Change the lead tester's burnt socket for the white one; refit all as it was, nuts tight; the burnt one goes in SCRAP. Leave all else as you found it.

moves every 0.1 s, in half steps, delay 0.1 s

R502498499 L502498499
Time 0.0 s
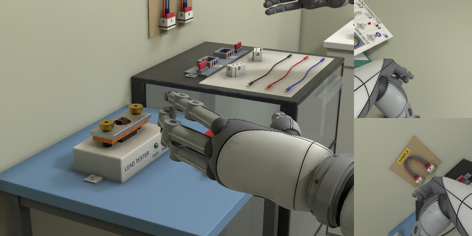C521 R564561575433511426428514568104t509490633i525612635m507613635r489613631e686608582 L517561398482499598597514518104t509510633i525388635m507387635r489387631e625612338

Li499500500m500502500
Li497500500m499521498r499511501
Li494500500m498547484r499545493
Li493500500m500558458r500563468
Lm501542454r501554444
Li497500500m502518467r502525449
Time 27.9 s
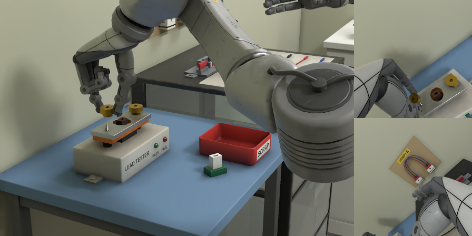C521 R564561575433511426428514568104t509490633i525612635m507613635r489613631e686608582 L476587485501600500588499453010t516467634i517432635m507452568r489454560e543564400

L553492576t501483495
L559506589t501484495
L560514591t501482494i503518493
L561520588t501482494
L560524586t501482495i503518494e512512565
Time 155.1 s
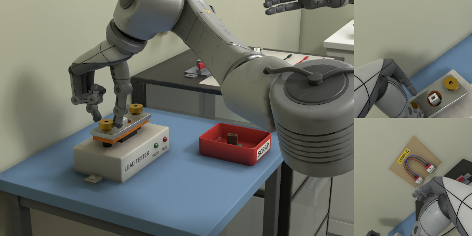C521 R565561575433511426428514568104t509490633i525612635m507613635r489613631e686608582 L470594484501600500588499452023t513481635i517432635m507453581r489456571e543564400

L470500470t502489498
L496498478t502487498
L529498481t502487498
L531496487t502490498
Lt501496499
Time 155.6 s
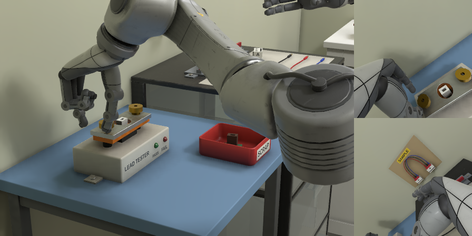C521 R564561575433511426428514568104t509490633i525612635m507613635r489613631e686608582 L470595478500600500588500452015t515470633i517426635m507453581r489456571e544566395

L504498498t499503501
Lt499506501
L505500497t499505501
L522500489
L539502485
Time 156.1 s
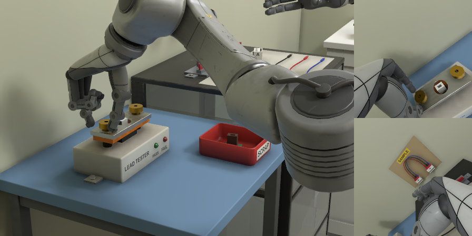C521 R564561575433511426428514568104t509490633i525612635m507613635r489613631e686608582 L472595478500600500588500452017t515473634i517426635m507453581r489456571e544566393

L535502498
L524502517
L527502527i502511499
L531500527i503515499
L509500522i503519498
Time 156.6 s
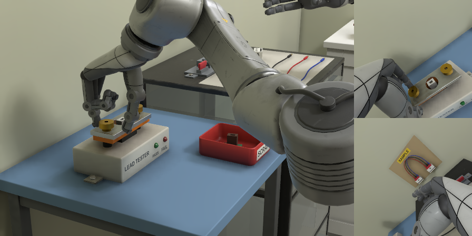C521 R564561575433511426428514568104t509490633i525612635m507613635r489613631e686608582 L478595480499600500588501453024t515473634i515413636m507453581r489456571e545568393

L475500517i502519497
L452498515i501511497
L449500514i500504499
L464498500i499495501
L480498481i498492502
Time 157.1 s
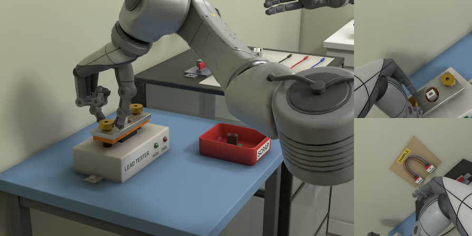C521 R564561575433511426428514568104t509490633i525612635m507613635r489613631e686608582 L471595485501600500588499452020t514479634i518434633m507453581r489456571e543565402

L475498468t501492500
L472500469t502489499i499496501
L497500477t502487499e498494483
L531498481t502487498i500499500
L552496479t502490499
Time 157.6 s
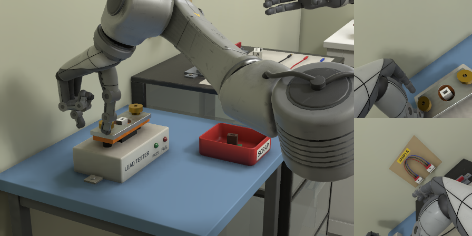C521 R564561575433511426428514568104t509490633i525612635m507613635r489613631e686608582 L469596478500600500588500452016t515471634i516426635m507453581r489456571e544565396

L554496482t500498500
L538496499t499504500
L524500517t499505501
L527500527t499504500i502511499
L530500525i503515499
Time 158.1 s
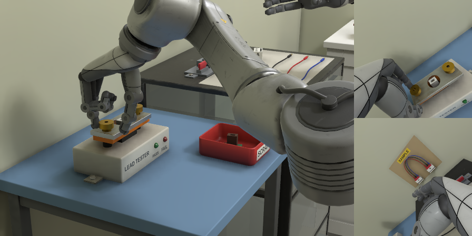C521 R564561575433511426428514568104t509490633i525612635m507613635r489613631e686608582 L477595479500600501588501453024t515473634i514413636m507453581r489456571e545568392

L508498521t500501500i503519498
L475498517i502519497
L452498517i501512497
L449500514i500505499
L463498498i499495501
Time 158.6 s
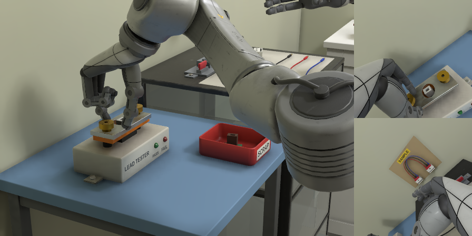C521 R564561575433511426428514568104t509490633i525612635m507613635r489613631e686608582 L472595484501600500588499452016t514475634i518434633m507453581r489456571e543565401

L479496479i499492502
L475498468t501492499i499492502
L472500471t502489499
L497498477t502487498
L531498481t502487498
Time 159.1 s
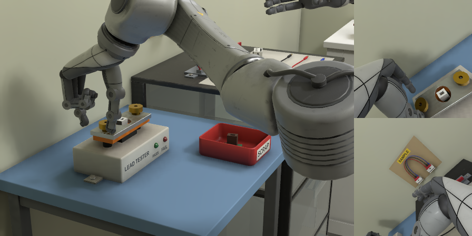C521 R564561575433511426428514568104t509490633i525612635m507613635r489613631e686608582 L467596479500600500588500452021t514476634i516425636m507453581r489456571e543565398

L550496480t502490499
L554496482t501497500e508512462
L537498498t500503501e504504485
L524500517t499506501
L527500527i502511499
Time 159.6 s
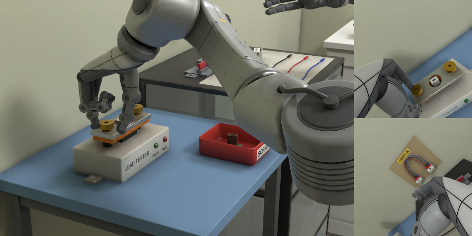C521 R564560575433511426428514568104t509490633i525612635m507613635r489613631e686608582 L476595477499600500588501453020t515470634i514415636m507453581r489456571e545567392

L531498527i503515498
L509498522i504519498
L476498519i503521497
L452498517i501512498
L449500514i500503499
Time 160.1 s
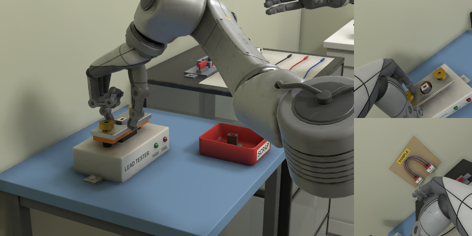C521 R565560575433511426428514568104t509490633i525612635m507613635r489613631e686608582 L476595483500600500588500452015t515474634i518432634m507453581r489456571e544566398

L463498498i499495501
L480496478i498492502
L475498468t501492499
L470500466t502489499i499496501
L495498471t502486498
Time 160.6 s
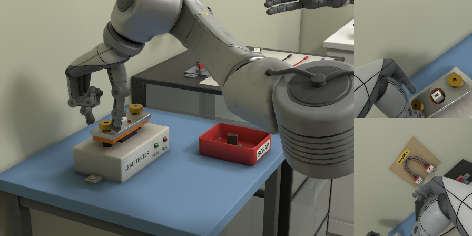C521 R565560575433511426428514568104t509490633i525612635m507613635r489613631e686608582 L467595480500600500588500452026t513481635i516426636m507453581r489456571e543564400

L527498478500498500500t502486498
L537496498501484502500
L529496517501466502500t500501500
L514498520500436500500t499504501e497504557
L505500511499418498500t499505501
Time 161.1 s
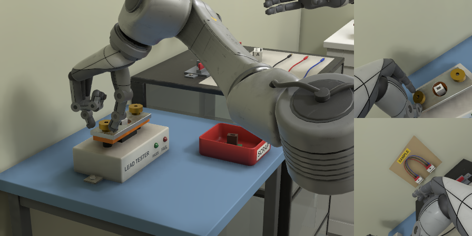C521 R564560575433511426428514568104t509490633i525612635m507613635r489613631e686608582 L473595480500600501597500475016t515471634i516425636m507453581r489456571e544567400

L501498502498438501500
L502498499498474501500
hold
hold
L501498497500496500500t500497500i500503500
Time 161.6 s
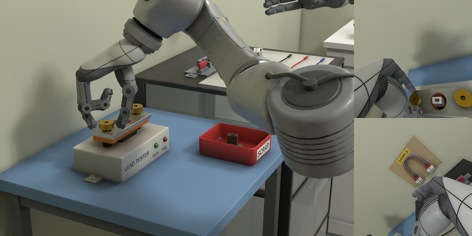C521 R564560575433511426428514568104t509490633i525612635m507613635r489613631e686608582 L473595480500600500600500502019t515474634i516425636m507453581r489456571e544568407

L501498497500494500500t501494500i500506500
L501498497500494500500i500506500
Lt501495500i501507500
Lt500499499i500503499
Lt501488496i502514495m500500498r500500499
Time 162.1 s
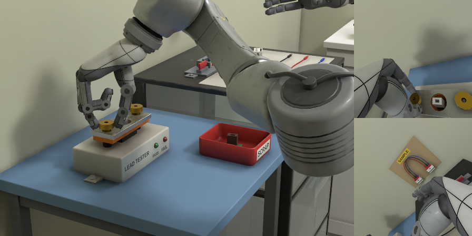C521 R564561575433511426428514568104t509490633i525612635m507613635r489613631e686608582 L472595480500600500600500506012t515469634i516431636m507453581r489456571e544568408

Lt502476491i504525490m500500496r500500497
L503498496500504500500t503468487i506532486
L503496496500522500500t503469488i506530487m500500497r500500497
L501496497500542500500t503470488m500500497r500500497
L501496497500552500500t503470488m500500497r500500497
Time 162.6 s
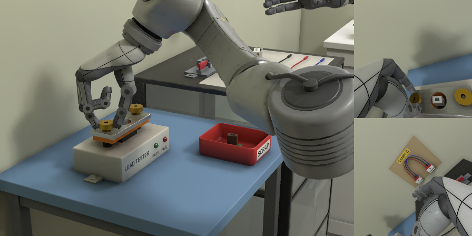C521 R564561575433511426428514568104t509490633i525612635m507613635r489613631e686608582 L473595481500600500600500491009t516467634i516432635m507452576r489456567e544568405

L502496495500556500500t503470488i506530487m500500497r500500497
L501498493502556499500t503470488m500500497r500499497
L499498494502552499500t503470488m500500497r500499497
L499496494500534500500t503470488m500500497r500499497
Lt503470488m500500497
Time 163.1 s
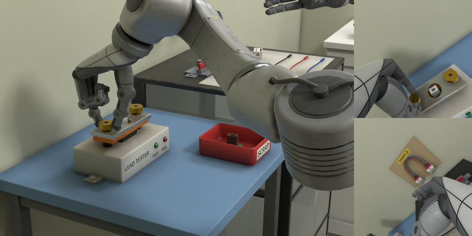C521 R565561575433511426428514568104t509490633i525612635m507613635r489613631e686608582 L473595481500600500587500450009t516467634i516433635m507452571r489455562e544566397

Lt503470488m500500497r500499498
Lt503470488m500499498
L499498494500506500500t503470488m500499498r500499499
L499498494500526500500t503470488
L499498494500544500500t503470488e496480487
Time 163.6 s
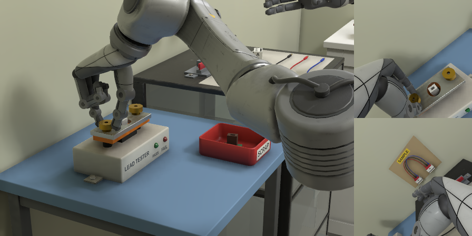C521 R564561575433511426428514568104t509490633i525612635m507613635r489613631e686608582 L473595481500600500583500444009t516467634i516433635m507451568r489454560e544566396

L496498493502536499500t503470488
Lt503470488
L497498495500504500500t503470488
Lt503469488
L500498496500506500500t503469488
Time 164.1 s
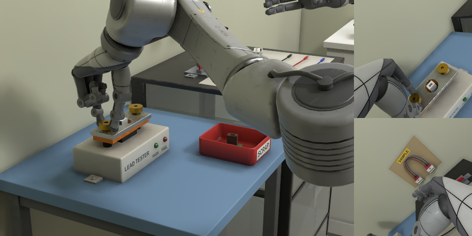C521 R564561575433511426428514568104t509490633i525612635m507613635r489613631e686608582 L473595481500600500573500431009t516467634i516433635m507451567r489454560e543564394

L500498496500526500500t503469488
L498498496500544500500t503470488
L498498496500536500500t503470488
Lt503470488
Lt503470488
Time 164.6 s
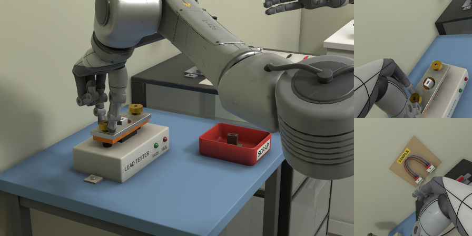C521 R564561575433511426428514568104t509490633i525612635m507613635r489613631e686608582 L473595480500600500556500417009t516467634i516433635m507451567r489454560e543561394

Lt503470488
Lt502477492i504523491
Lt500492498i501508498
L501500497500502500500t500501500i500499500
L501498497
L501496497
L501484497t500501500i500500499
L503470496503500501500t500502500i500498500
L507458496507498505500t499506500i500493500m500501503r500501503
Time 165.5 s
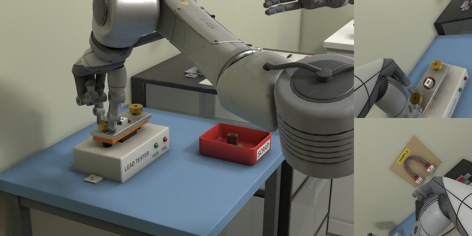C521 R564561575433511426428514568104t509490633i525612635m507613635r489613631e686608582 L472594480500600500555500417013t515470634i516430635m507451567r489454560e543560394

L516452492514496511500t499509500i500490501m500502507r500502506
L533442486521494516500t498510500i500488500m499502508r500503507
L549432478526494521500t498510500i500489500m499501508r500502507
L565434473528494522500t498509500i500490500m499500506r500501505
L571440472528494520500i500494500
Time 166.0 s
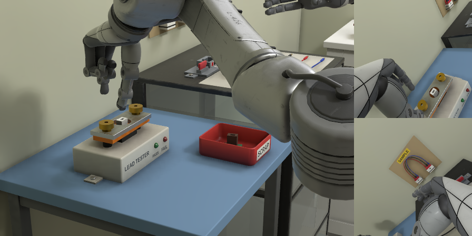C521 R564561575433511426428514568104t509490633i525612635m507613635r489613631e686608582 L479579478486598516558521421032t513483634i516415635m507454577r489457569e547565377

L573456471528492520500r500500502
L569472473528492520500
L558494478528494520500
L541510484524496517500m500500501
L524520490520496513500
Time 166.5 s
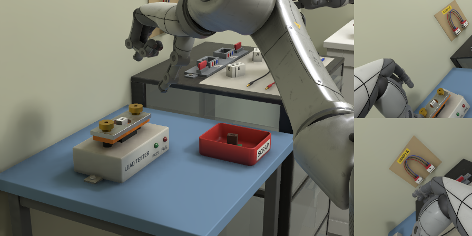C521 R564560575433511426428514568104t509490633i525612635m507613635r489613631e686608582 L496571472466586538555551435039t512487634i516411635m506453580r489457571e559580363

L512520496512496507500
L505514497506498504500
L502504499
hold
hold
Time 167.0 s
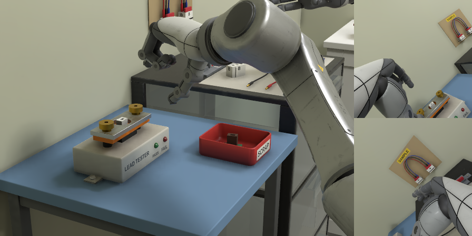C521 R564561575433511426428514568104t509490633i525612635m507613635r489613631e686608582 L497574471462582543555557439039t512487634i516411635m506453580r489457571e563586363

hold
hold
L502498499
L503498501
hold
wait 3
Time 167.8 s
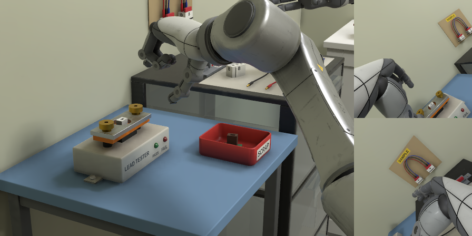C521 R564561575433511426428514568104t509490633i525612635m507613635r489613631e686608582 L497574472462582543555557439039t512487634i516411635m506453580r489457571e563586363

hold
hold
hold
hold
hold
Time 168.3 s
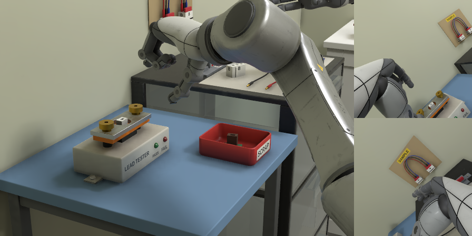C521 R564561575433511426428514568104t509490633i525612635m507613635r489613631e686608582 L497574472462582543555557439039t512487634i516411635m506453580r489457571e563586363

done
